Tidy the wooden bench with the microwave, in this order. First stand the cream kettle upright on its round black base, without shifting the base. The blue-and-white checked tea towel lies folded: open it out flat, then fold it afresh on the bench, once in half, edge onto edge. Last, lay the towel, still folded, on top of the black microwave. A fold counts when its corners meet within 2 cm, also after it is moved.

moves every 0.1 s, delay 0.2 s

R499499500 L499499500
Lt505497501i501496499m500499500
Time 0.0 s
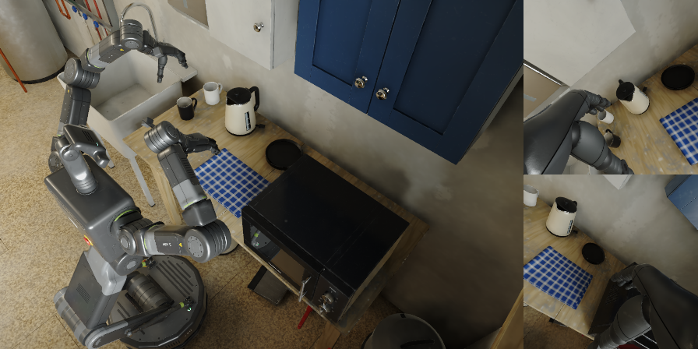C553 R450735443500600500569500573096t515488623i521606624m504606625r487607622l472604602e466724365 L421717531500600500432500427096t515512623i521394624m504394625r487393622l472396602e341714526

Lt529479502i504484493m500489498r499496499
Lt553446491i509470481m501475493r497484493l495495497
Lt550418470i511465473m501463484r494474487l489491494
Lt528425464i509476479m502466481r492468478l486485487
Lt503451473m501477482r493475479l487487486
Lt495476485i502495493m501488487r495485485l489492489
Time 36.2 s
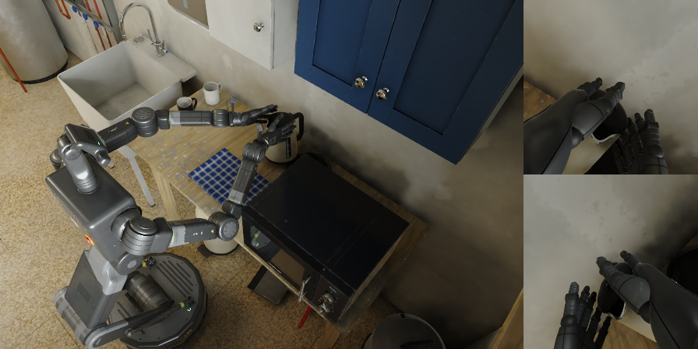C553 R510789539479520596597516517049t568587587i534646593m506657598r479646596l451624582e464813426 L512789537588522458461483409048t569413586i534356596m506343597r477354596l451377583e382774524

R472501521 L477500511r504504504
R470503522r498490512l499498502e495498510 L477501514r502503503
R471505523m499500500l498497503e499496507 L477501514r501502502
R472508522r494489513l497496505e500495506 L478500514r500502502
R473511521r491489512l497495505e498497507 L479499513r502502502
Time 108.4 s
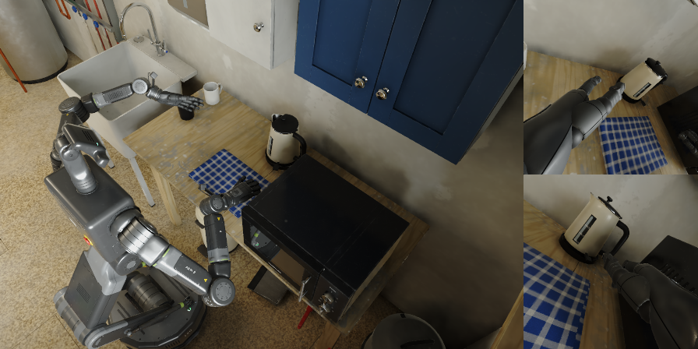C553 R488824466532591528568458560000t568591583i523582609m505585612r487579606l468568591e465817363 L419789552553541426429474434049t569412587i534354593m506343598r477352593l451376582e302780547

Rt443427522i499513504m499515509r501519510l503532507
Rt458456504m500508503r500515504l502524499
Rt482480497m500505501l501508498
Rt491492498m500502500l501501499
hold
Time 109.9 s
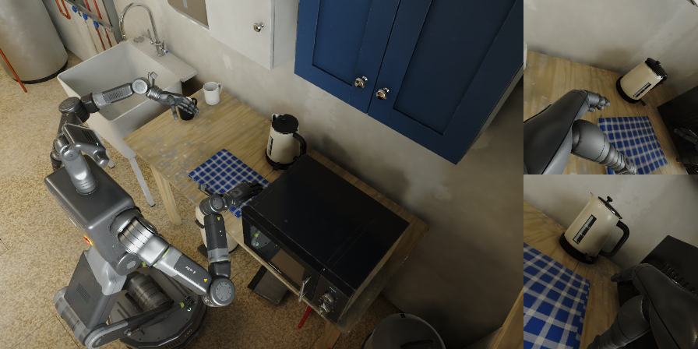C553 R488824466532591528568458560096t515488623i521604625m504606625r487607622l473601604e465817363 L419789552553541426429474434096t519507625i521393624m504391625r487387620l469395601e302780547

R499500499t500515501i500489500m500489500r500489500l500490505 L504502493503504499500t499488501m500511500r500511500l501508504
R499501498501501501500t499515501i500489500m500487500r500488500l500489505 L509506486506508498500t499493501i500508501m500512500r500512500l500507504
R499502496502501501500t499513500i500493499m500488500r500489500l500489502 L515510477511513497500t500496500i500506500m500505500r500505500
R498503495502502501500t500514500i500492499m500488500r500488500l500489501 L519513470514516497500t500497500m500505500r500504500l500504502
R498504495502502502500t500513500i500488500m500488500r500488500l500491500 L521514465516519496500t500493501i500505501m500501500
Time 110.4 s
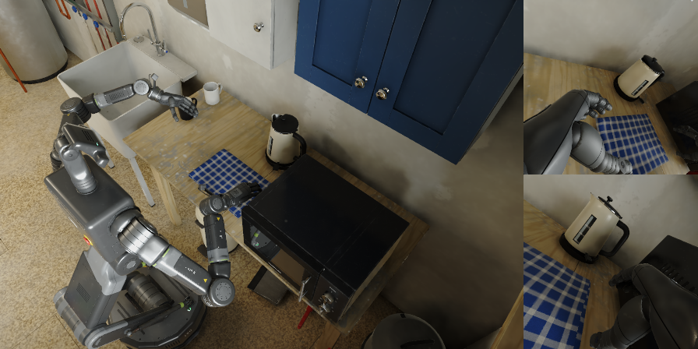C553 R487824466531591528568458560079t515501624i521593626m504596625r487597622l473592608e464817363 L421790549550543425425477437083t515502624i521404625m504403625r487403622l472402605e304781547

R498503496503502502500t500505500i500488500m500488500r500488500l500496500 L521515465516519496500t500499500i500501500m500502500r500501500l501500500
R498503495503502502500t500503500i500495500m500495500r500495500l500498500 L521516465516519496500t500500499m500501500r500501500l500501500
R497503495503502502500t500502500i500495500m500496500r500495500 L521516465517519496500t500501499i500499500e531504501
R497504495502502502500t500506500m500499500 L521516464517520496500e533502500
R497504495502502501500t500499500i500499500r500498500 L521515465516520496500l500499500
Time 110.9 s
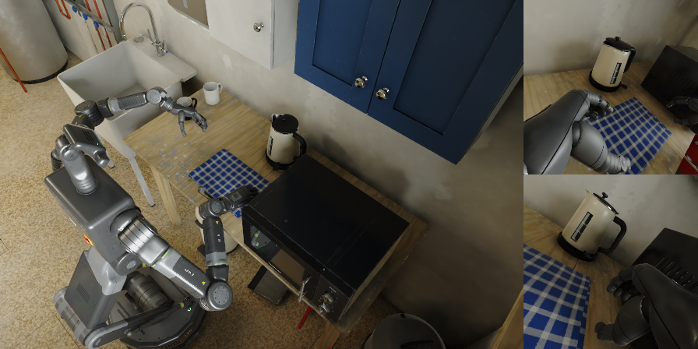C553 R486826464529590531572457555050t515515624i521580625m504579625r487580622l473580609e462818360 L430799533529561426408497461075t515498625i521409625m504407625r487406622l473405607e317786548

R498503495502503501500t500504500i500497500m500498500r500499500 L521516464516520496500
R498503496503503502500t500499500i500499500m500499500 L521516464516519496500
R497503496503502502500 L520515463516519496500
R497504496502502502500i500501500 L520515464516519496500
R497504495502502501500t500499500 L520516464517519496500
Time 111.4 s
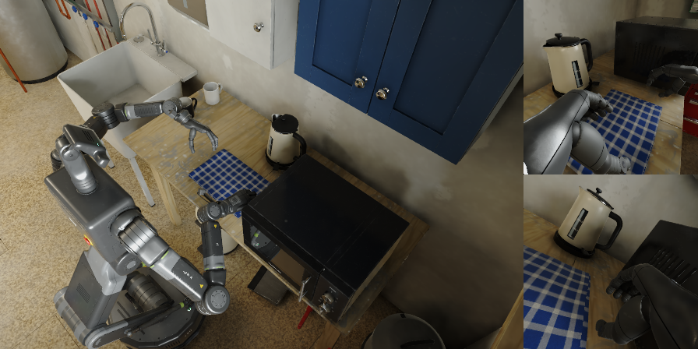C553 R485829462528590534576457550043t515518624i521576625m504577625r487578622l473579609e459819357 L442809513509581442401511500076t515498624i521408626m504407625r487407622l472405607e339789546

R497503495503502501500 L520516463517519496500e537495489
R497503496503502502500 L519516463517519496500
R497504496502502502500 L519516465515519496500
R497505497501502501500e497500496 L518518468514517496500
R497506499501501500500 L517519471512515496500
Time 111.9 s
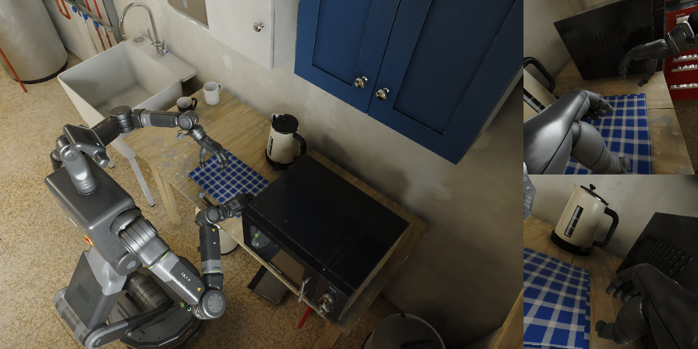C553 R484831460526589537579458545045t515517624i521577625m504577625r487578622l473579609e456820354 L452818496498594466408512537076t515498624i521408626m504407625r487407622l472406607e358787540

R498507500 L515520474511513497500
R498508500 L514520476510511497500
R499507500 L514520477509511497500
R499507500 L514520477509510497500
R499508500 L514520478509510498500
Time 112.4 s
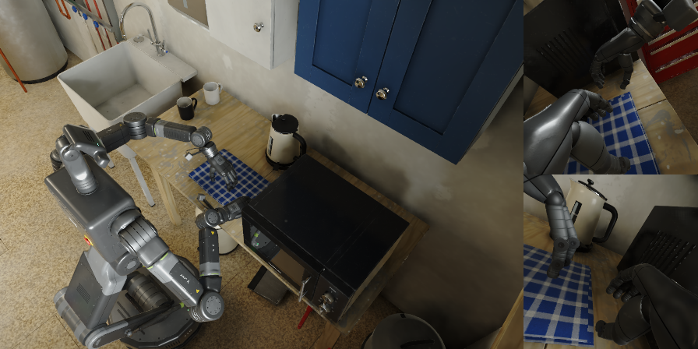C553 R484835459526589538579458544045t515517624i521577625m504577625r487578622l473579609e455821353 L460828484497599485419507558076t515498624i521408626m504407625r487407622l472406607e370788532

R498507500 L512517481508509498500
R498504500 L508512486505507498500
R499501501 L504507491503504499500
R499500501
hold
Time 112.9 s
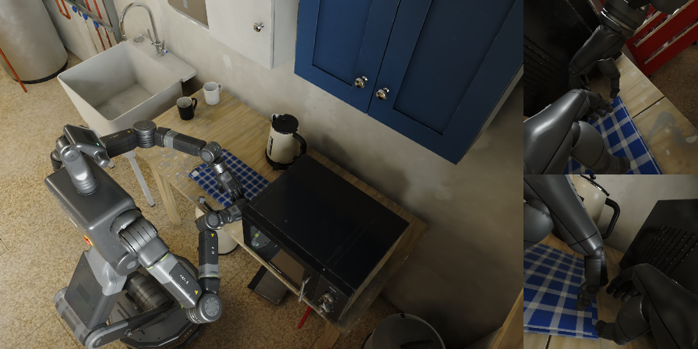C553 R484839459526589538579458544045t515517624i521577625m504577625r487578622l473579609e453822352 L467838474500600499430500572076t515498624i521408626m504407625r487407622l472406607e381790522

hold
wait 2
L498499502
Le500497502
hold
hold
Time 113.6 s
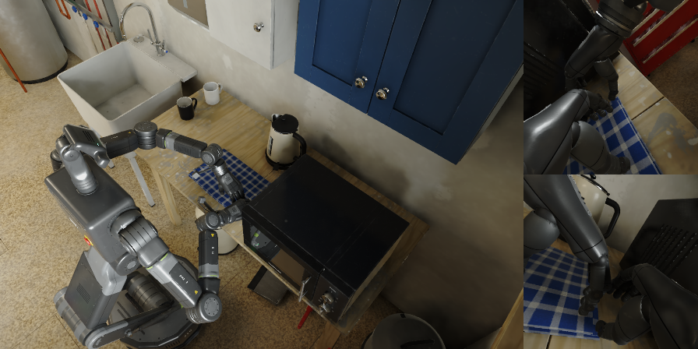C553 R484839459526589538579458544045t515517624i521577625m504577625r487578622l473579609e453822352 L467838473500600500431500572076t515498624i521408626m504407625r487407622l472406607e381790522

hold
L499499500
hold
R499500500 L499501500
R499501500 L499503500
R498502500 L499505500
R498503501 L499507500
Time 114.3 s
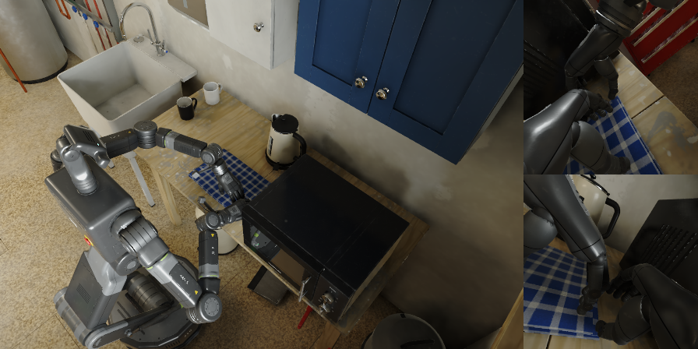C553 R484839459526589538579458544045t515517624i521577625m504577625r487578622l473579609e453822352 L467839474500600500431500572076t515498624i521408626m504407625r487407622l472406607e381790522

R498504501 L499507501
R499503500 L499507501
R499503500 L499505500
L499504500
Rt500498500
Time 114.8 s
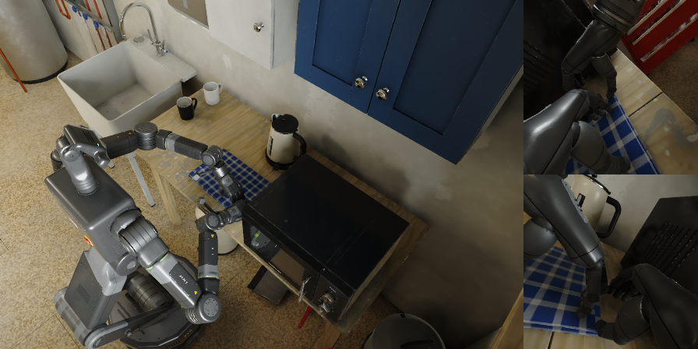C553 R483840459526589538579458544044t515518624i521577625m504577625r487578622l473579609e452823352 L467842474500600500431500572076t515498624i521408626m504407625r487407622l472406607e381792522

Rt500497500
hold
Rt499496501
Lt500498500m500501500r500501500l500501500
Rt499495501 L498501501t500492500i500505499m500507500r500507500l500506502
L497501502t500489500i500511499m500512500r500512500l500510502
L496501503t500494500i500511500l500509501
Rt499494500 L496501504t500495500i500507500m500505500r500505500
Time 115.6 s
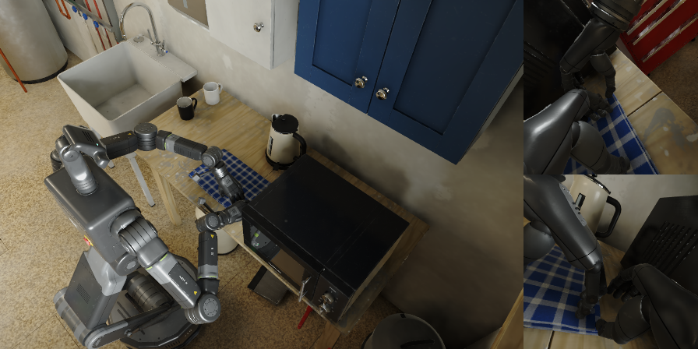C553 R483841459526589538579458544043t515519624i521577625m504577625r487578622l473579609e452823352 L467843473500600500431500572073t515496624i521409625m504409625r487409622l472408608e380793522

L496501504i500503500m500499500r500504500l500504500
L496501504t501483499i500509500m500503500r500504500l500503500
Rt498494501 L496501504t502472495i500517499m500508499r500504500l500503500
L496501504t502472494i500517498m500509498r500504500l500503500
Rt498493501 L497501503t501485496i500513498m500509499r500507500l500507500
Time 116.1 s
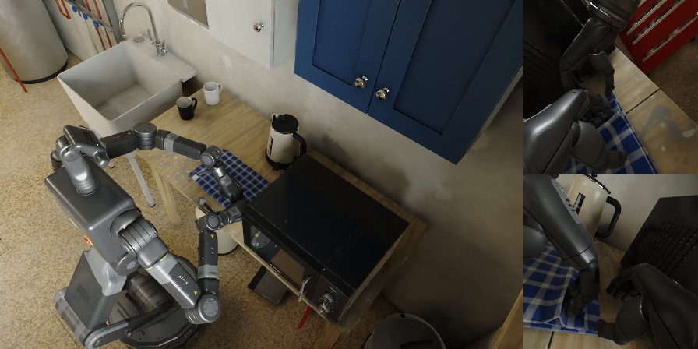C553 R484840459526589538579458544044t516518624i521577625m504577625r487578622l473579609e452823352 L466843475500600500431500572053t515485624i521417625m504417625r487420622l472419609e379793523

L498501503t499520504i500493501m500498501r500499500l500499500
L498500502t498529505i500486502m500494502r500495500l500495500
Lt499524504i500484502m500493501r500493500
Rt498493500 Lt499513501i500486501m500495501
Lt500507500i500489500m500496500
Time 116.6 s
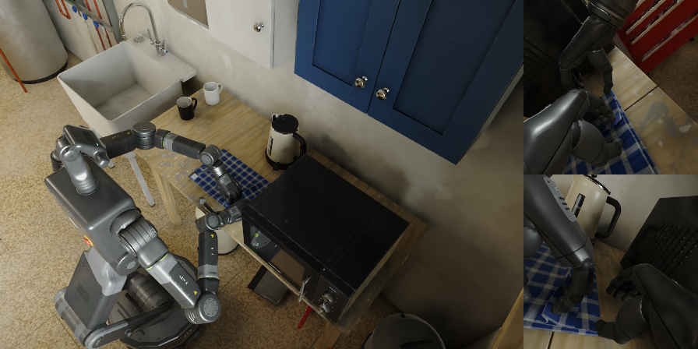C553 R484840459526589538579458544044t515518625i521577625m504577625r487578622l473579609e452823352 L465843476500600500431500572043t515481624i521425625m504422625r487421622l472419609e378793524

R500499500t498492500 L500500500m500499500
hold
Lt500501500i500497500
Rt499495500 Lt500499500i500499500
Rt499496500 Lt500498500i500501500
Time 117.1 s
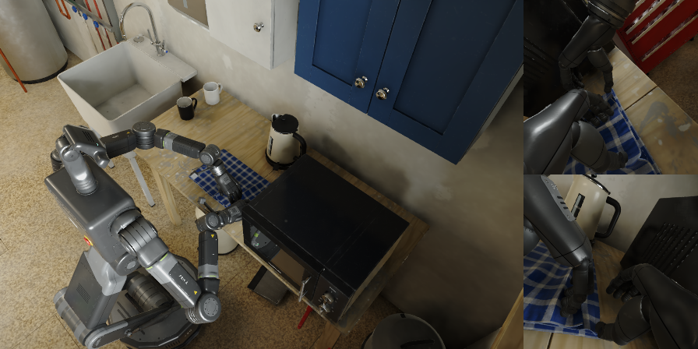C553 R484840459526589538579458544047t514515625i521577625m504577625r487578622l473579609e452823352 L465843476500600500431500572059t515491624i521414625m504419625r487419622l472417609e378793524

L499500500500500499500t500497500
Rt499497500 L498501501499500498500t500497500i500502500m500501500
L497502502498500498500i500503500
Rt499498500 L497501502t500498500
L497501503t500498500i500504500
Rt500498500 L497501503i500504500
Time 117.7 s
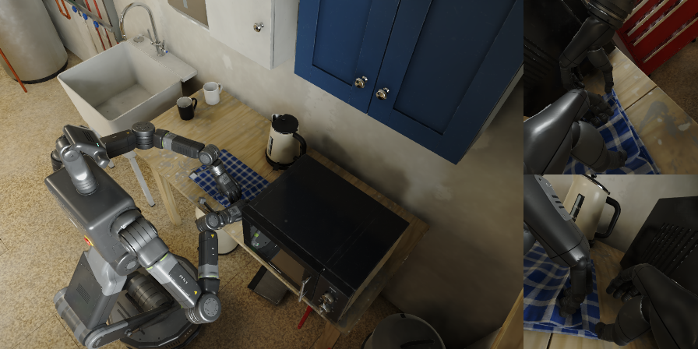C553 R484840459526589538579458544047t514515625i521577625m504577625r487578622l473579609e452823352 L465843476502600498431503572055t515488624i521416625m504419625r487419622l472417609e377794525

Rt500499500 L496501503t501499500
L496501503i501504500
L496501504
Rt500499500 L496501504
L496501504
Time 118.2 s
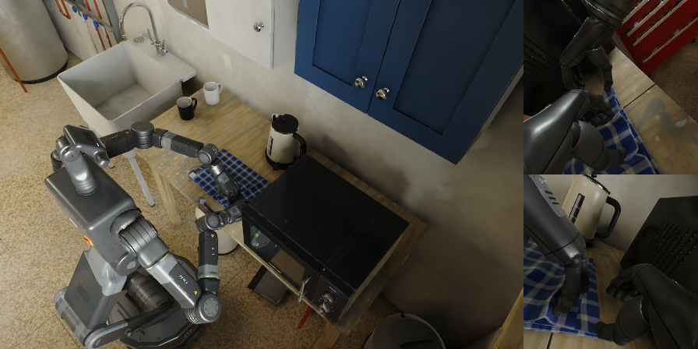C553 R484840459526589538579458544047t515515624i521577625m504577625r487578622l473579609e452823352 L464843477502600498431503572050t515485624i521419625m504420625r487419622l472417609e376794526

Rt500499500 L496501504t500502500
Rt499500500 L496501504t500503500i499502500
L496501504
L496501504t500504500
L496501504
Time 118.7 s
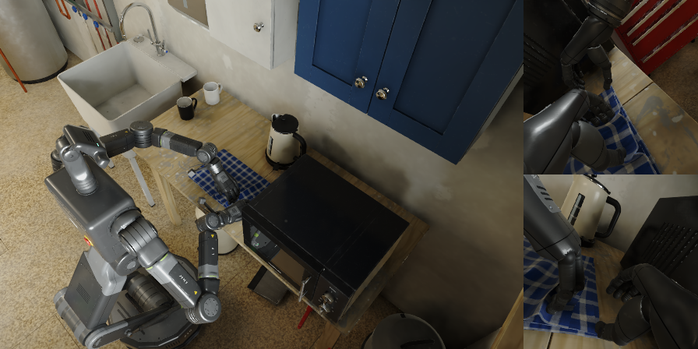C553 R484840459526589538579458544046t515516624i521577625m504577625r487578622l473579609e452823352 L462843478502600498431503572050t515485624i521420625m504420625r487419622l472417609e375794527

L496501504
Rt499500500 L496501504t500503501
L496501504
R499500501 L496501504t501503501
L495502504
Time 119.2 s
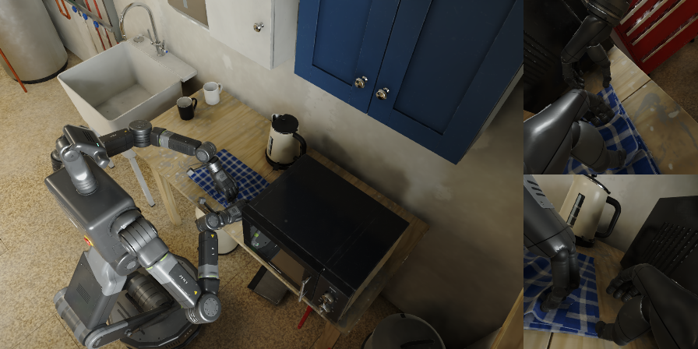C553 R484840459526589538579458544046t515516624i521577625m504577625r487578622l473579609e452823352 L461843480502600498431503572051t515486624i521420625m504420625r487419622l472417609e373794528

L495502504t501504500
L496502504
Li500500499
hold
Lt500505500
